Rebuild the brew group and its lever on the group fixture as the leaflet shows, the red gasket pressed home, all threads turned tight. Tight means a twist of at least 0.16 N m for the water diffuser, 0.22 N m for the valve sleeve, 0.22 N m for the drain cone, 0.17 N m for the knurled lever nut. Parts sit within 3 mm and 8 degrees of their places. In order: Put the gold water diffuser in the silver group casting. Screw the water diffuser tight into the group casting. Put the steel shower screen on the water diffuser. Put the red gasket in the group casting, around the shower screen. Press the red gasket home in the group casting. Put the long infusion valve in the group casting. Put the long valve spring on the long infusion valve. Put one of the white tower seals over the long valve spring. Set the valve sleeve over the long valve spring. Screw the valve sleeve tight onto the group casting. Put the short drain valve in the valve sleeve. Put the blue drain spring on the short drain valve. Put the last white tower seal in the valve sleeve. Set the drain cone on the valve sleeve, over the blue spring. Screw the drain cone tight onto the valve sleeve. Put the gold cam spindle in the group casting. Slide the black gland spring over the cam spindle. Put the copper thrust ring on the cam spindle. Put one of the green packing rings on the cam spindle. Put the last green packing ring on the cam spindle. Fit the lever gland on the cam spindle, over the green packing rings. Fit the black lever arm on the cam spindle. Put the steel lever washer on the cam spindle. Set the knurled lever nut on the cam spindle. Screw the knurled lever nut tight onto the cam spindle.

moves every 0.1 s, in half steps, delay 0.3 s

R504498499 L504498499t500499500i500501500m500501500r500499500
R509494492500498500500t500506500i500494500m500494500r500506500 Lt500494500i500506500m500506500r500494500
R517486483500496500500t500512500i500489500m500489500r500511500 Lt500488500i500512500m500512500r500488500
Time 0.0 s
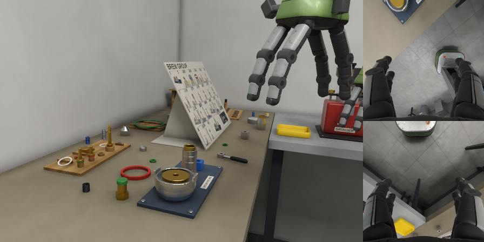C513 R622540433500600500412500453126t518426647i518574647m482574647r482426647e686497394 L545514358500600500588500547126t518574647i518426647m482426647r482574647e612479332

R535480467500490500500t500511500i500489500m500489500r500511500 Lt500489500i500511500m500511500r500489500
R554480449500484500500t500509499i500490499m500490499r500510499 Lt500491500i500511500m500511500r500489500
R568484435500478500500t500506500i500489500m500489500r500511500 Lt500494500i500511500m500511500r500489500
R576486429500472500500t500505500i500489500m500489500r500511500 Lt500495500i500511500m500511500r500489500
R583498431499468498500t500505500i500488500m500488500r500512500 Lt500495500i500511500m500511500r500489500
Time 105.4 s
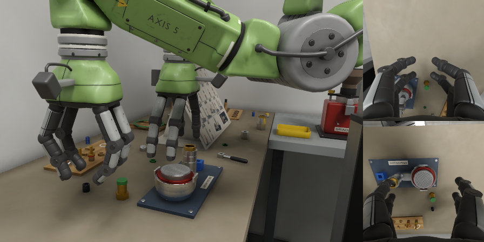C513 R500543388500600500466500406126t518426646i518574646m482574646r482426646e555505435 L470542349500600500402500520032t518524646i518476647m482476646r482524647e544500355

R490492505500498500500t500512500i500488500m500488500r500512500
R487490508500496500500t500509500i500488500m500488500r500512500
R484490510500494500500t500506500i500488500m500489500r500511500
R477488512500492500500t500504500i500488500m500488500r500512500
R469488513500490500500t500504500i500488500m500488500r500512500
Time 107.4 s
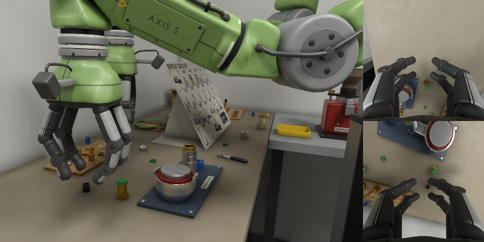C513 R470536399500600500504500400022t518479647i518517646m482517646r482483646e536495433 L470542349500600500402500520032t518524646i518476647m482476646r482524647e544500355

R468508521499482502500t500496502i500512504
R468510521500482500500
R468512523500482500500
R467512525499482502500t500499501
R467514525499482502500
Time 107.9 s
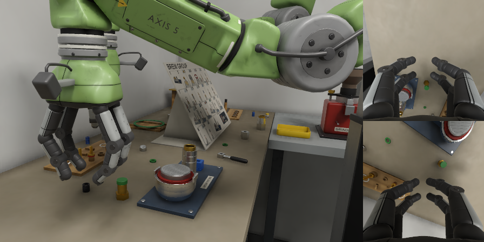C513 R460538404500600500522500402015t518484646i518515646m482515646r482485646e530493434 L470542349500600500402500520032t518524646i518476647m482476646r482524647e544500355

R467514525499484502500
R465512525499484502500
R464514527500484500500
R464514527500484500500
R465514525499486502500
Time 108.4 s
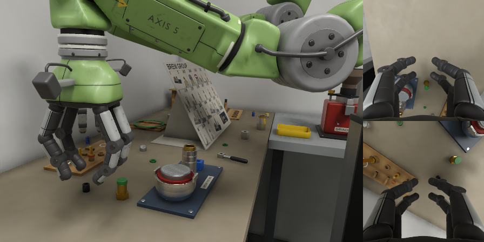C513 R451542410500600499537499407020t518482647i518518646m482518646r482482646e523491436 L470542349500600500402500520032t518524646i518476647m482476646r482524647e544500355

R468514523499486502500
R470514522499488502500
R472514523501490503500
R480514517501494503500
R491514510500496500500
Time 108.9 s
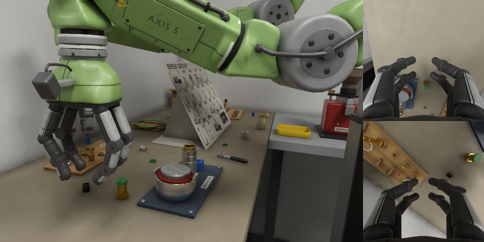C513 R441546416501600499549499413020t518482647i518518646m482518646r482482646e516487437 L470542349500600500402500520032t518524646i518476647m482476646r482524647e544501355

R496514505
R497512503499498502500
R499508504
hold
hold
